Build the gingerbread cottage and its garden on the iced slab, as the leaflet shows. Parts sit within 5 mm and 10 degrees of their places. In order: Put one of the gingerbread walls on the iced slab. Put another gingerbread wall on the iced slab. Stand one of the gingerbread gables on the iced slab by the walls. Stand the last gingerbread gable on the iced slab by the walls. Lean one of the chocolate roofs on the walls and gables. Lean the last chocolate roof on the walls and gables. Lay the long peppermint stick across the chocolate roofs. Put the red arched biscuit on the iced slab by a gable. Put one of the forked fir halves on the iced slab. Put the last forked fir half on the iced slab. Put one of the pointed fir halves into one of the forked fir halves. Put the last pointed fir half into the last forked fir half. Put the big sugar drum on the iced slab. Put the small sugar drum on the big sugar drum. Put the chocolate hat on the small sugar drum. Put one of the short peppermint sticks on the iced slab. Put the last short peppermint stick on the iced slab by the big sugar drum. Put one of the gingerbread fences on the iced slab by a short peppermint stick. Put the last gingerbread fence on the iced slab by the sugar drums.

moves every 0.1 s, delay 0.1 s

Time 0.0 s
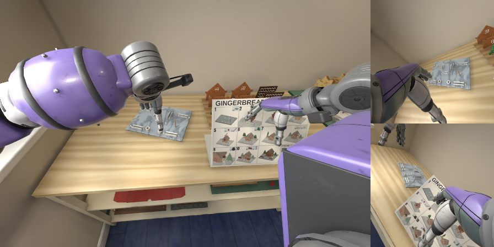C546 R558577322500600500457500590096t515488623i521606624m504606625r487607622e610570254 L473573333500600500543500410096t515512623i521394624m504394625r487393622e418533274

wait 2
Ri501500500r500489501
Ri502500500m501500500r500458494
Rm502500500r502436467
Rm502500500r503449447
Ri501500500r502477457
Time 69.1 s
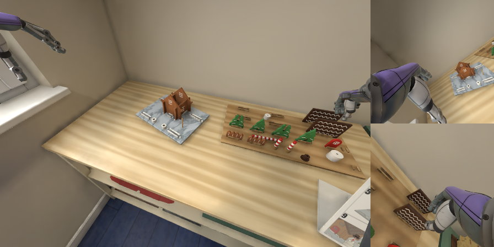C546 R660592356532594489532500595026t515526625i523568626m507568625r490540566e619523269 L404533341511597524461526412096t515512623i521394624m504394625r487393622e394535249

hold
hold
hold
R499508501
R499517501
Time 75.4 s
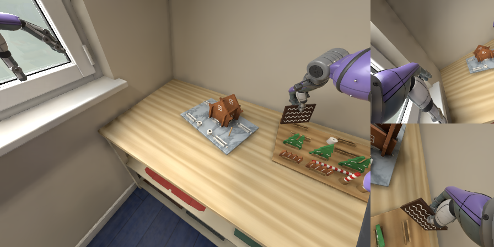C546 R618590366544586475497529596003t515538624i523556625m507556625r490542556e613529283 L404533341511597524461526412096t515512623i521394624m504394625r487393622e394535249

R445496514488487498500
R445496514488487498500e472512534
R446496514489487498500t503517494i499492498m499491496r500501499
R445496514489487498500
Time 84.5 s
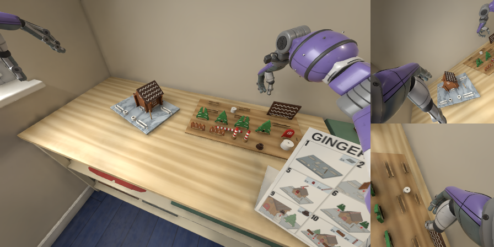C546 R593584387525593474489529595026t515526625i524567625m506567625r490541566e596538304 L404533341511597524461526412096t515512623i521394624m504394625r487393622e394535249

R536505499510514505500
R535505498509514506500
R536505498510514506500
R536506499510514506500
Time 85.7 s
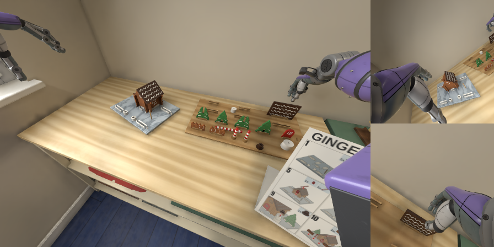C546 R626591387500600500533500595026t515526625i524567625m506567625r490541566e609535290 L404533341511597524461526412096t515512623i521394624m504394625r487393622e394535249

hold
R499508500
R498517500
R499524500
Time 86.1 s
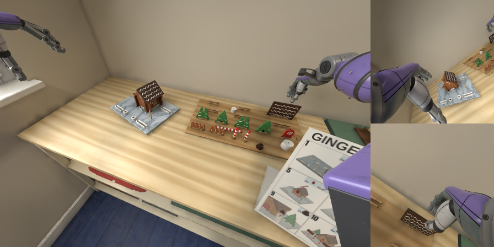C546 R626592387500600500532500595026t515526625i524567625m506567625r490541566e609535290 L404533341511597524461526412096t515512623i521394624m504394625r487393622e394535249

R500526500t500504500i500497500m500497500
R500521500t500505499i500498500m500499500
R500516500t500510498i500496499m500496499r500500498e497503504
R500508500t500502500i500499500m500499500r500499500
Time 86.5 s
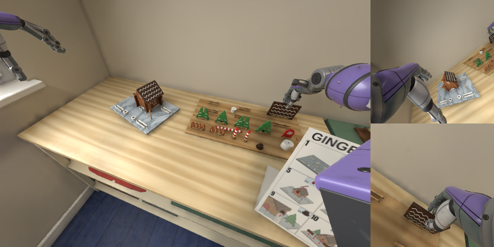C546 R625602387500600500532500595021t515529625i524565625m506565625r490541566e607538291 L404533341511597524461526412096t515512623i521394624m504394625r487393622e394535249

Rt500506499i500496499m500496499r500500499
R500500500t500497501i500499501m500500501r500500501
Rt500502500i500499500m500498500
Rt500499501
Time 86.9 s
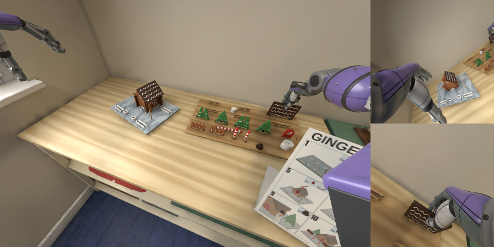C546 R625604387500600500532500595014t515534624i524563625m506563625r490540565e607538292 L404533341511597524461526412096t515512623i521394624m504394625r487393622e394535249

Rt500503500i500495500m500495500
Rt500504500
Rt500505500i500495500m500495500
Ri500494500m500495500
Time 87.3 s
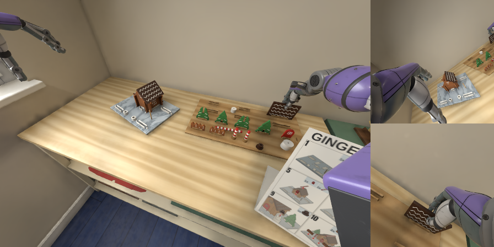C546 R625604387500600500532500595008t515535624i524559626m506559625r490540566e607538292 L404533341511597524461526412096t515512623i521394624m504394625r487393622e394535249

Rt500499500i500494500m500497500
Rt500504499i499498499m500498499
Rt501512496i499497498m500497498r500500498
Rt502519493i498495497m499495497r500500497
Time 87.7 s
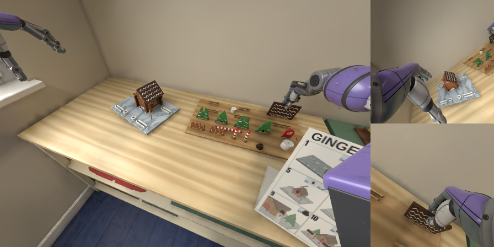C546 R625604387500600500532500595005t515536625i524556626m506556625r490540566e607538292 L404533341511597524461526412096t515512623i521394624m504394625r487393622e394535249

R500498500t502518493i498493497m499493496
R500489500i498491497m499492496r500500497
R500476500r500500497
R500463500
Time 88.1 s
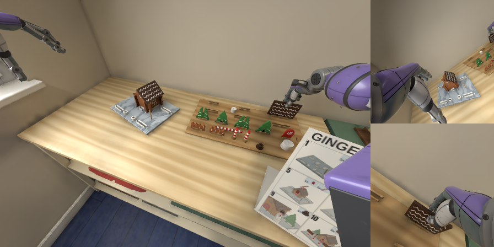C546 R625601387500600500532500595003t515539624i523557626m506556625r490540562e607538292 L404533341511597524461526412096t515512623i521394624m504394625r487393622e394535249

R500457500t501516494r500500497
R500461500
R500473500
R500487500r500501498
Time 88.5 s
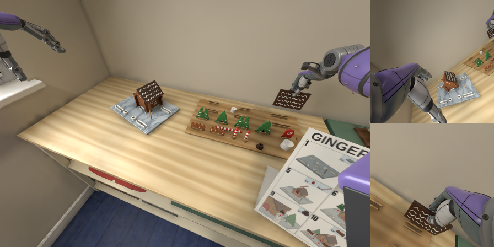C546 R625587387500600500532500595003t515539624i523557626m506556625r490541559e609533290 L404533341511597524461526412096t515512623i521394624m504394625r487393622e394535249

R500495500
hold
Rr500501499
hold
B501502498
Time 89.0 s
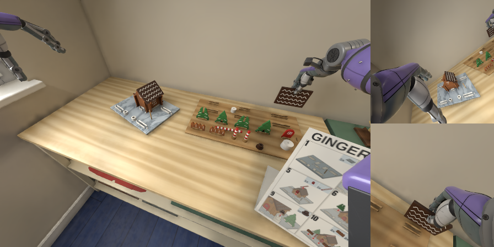C546 R625583387500600500532500595003t515539624i523557626m506556625r490542557e609532290 L404533341511597524461526412096t515512623i521394624m504394625r487393622e394535249

B504506495
B506510490
B509514486
B511518482
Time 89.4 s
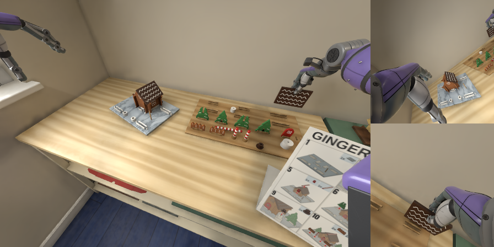C546 R625583387500600500532500595003t515539624i523557626m506556625r490542557e609533290 L404533341511597524461526412096t515512623i521394624m504394625r487393622e394535248

B513522479
B515525476
B517528473
B519530470
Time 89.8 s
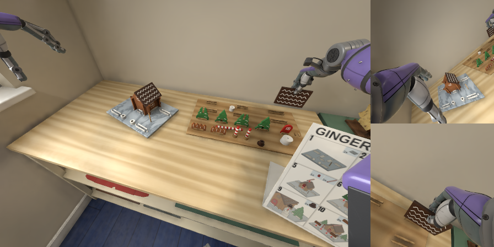C545 R625583387500600500532500595003t515539624i523557626m506556625r490542557e610533291 L404533341511597524461526412096t515512623i521394624m504394625r487393622e395535248

B521533468
B522535466
B523536465
B523537463
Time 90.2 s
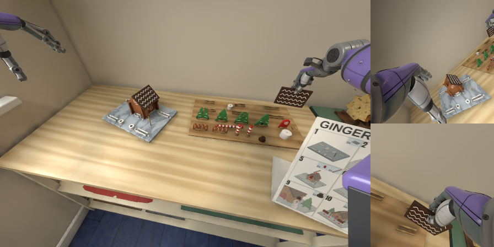C546 R625583387500600500532500595003t515539624i523557626m506556625r490542557e610533291 L404533341511597524461526412096t515512623i521394624m504394625r487393622e395535247

B524538463
B525539461
B525539461
B524538463
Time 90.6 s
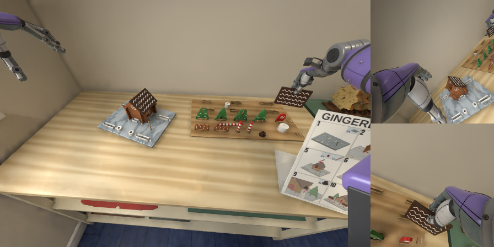C545 R625583387500600500532500595003t515539624i523557626m506556625r490542557e610533291 L404533341511597524461526412096t515512623i521394624m504394625r487393622e396535247

B523536464
B522535465
B521534467
B520532469
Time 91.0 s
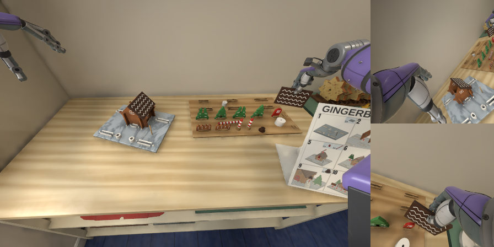C546 R625583387500600500532500595003t515539624i523557626m506556625r490542557e609532290 L404533341511597524461526412096t515512623i521394624m504394625r487393622e394535249

B518528472
B516526474
B514523478
Rt501515495i498490496r500501499 B511519481
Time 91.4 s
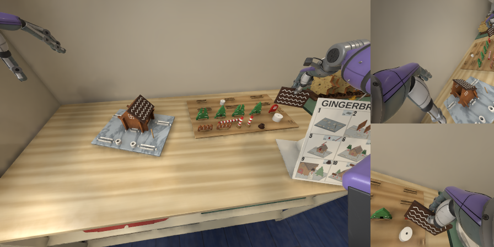C546 R625583387500600500532500595003t515539624i523557626m506556625r490542557e610532290 L404533341511597524461526412096t515512623i521394624m504394625r487393622e395535248

B509515485
B507511489
B504507493
hold
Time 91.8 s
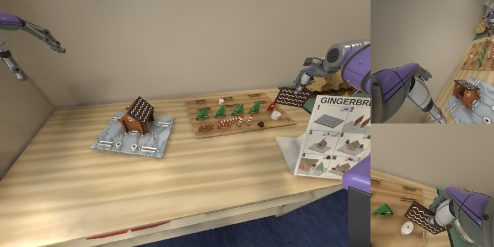C546 R625583387500600500532500595003t515538624i523556625m506556625r490543556e609532290 L404533341511597524461526412096t515512623i521394624m504394625r487393622e394535249

hold
hold
hold
hold
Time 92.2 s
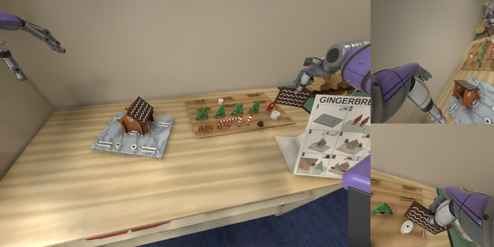C546 R625583387500600500532500595003t515538624i523556625m506556625r490543556e609533290 L404533341511597524461526412096t515512623i521394624m504394625r487393622e394535249

hold
hold
hold
R490498499501497500500
R477497498501494501500
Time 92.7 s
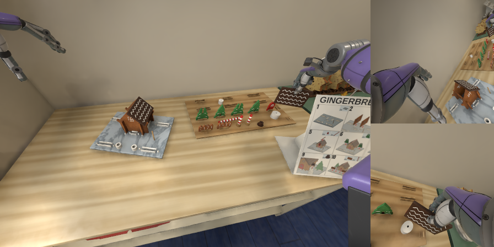C546 R625583387500600500532500595003t515538624i523556625m506556625r490543556e609533290 L404533341511597524461526412096t515512623i521394624m504394625r487393622e394535249

R464496496502491502500
R453494496503488502500
R447493495503487502500
R446493495503486502500
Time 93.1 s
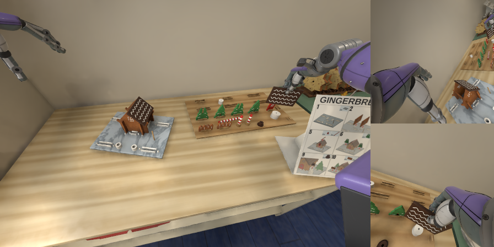C546 R614582386499600502523498597003t515538624i523556625m506556625r490543556e612530286 L404533341511597524461526412096t515512623i521394624m504394625r487393622e394535249

R444493495503485503500
R445493496504486503500
R445493496504486503500
R445493495503486503500
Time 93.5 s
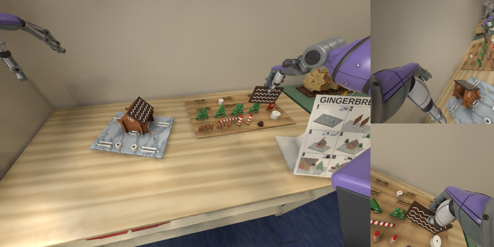C546 R588579384494600507500493600003t515538624i523556625m506556625r490543556e613528284 L404533341511597524461526412096t515512623i521394624m504394625r487393622e394535249

R446493495503486503500
R446493496503486502500
R445493496503486502500
R445493496503485503500
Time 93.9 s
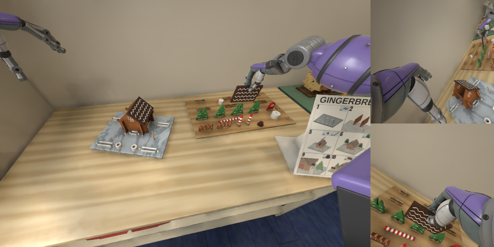C546 R565576382489599511480488597003t515538624i523556625m506556625r490543556e611531287 L404533341511597524461526412096t515512623i521394624m504394625r487393622e394535249

R445493496504485503500
R446493495504486503500e487511516
R447494495503486502500e485511517
R446493496503486502500e482512519
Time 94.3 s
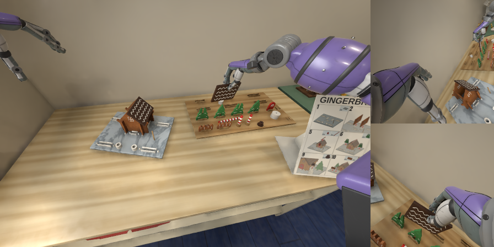C546 R541573380484598513461482590003t515538624i523556625m506556625r490543556e606536294 L404533341511597524461526412096t515512623i521394624m504394625r487393622e394535249

R445494496503486502500e479512521
R445493496504486503500
R446493496504486503500
R447493496504486502500
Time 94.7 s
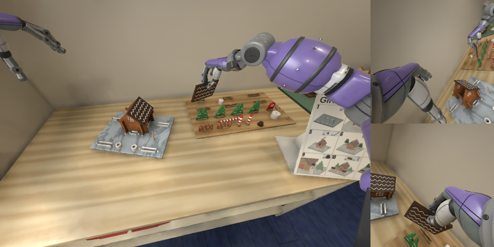C546 R518570378478597513444476579003t515538624i523556625m506556625r490543556e597541303 L404533341511597524461526412096t515512623i521394624m504394625r487393622e394535249

R447494495503486502500
R445493495503486503500
R446493496504487503500
R446493496504486502500t501516494m500493497
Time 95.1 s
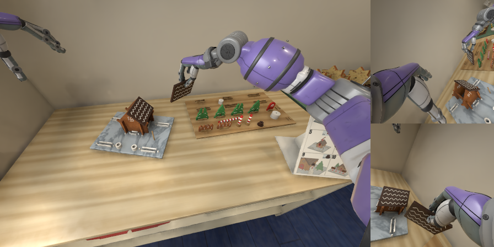C546 R495567376472595513430471565003t515538624i523556625m506556625r490543556e584546311 L404533341511597524461526412096t515512623i521394624m504394625r487393622e394535249

R445493496504486502500e461502517
R445493496503486503500
R445493496504486503500
R445495496504486502500
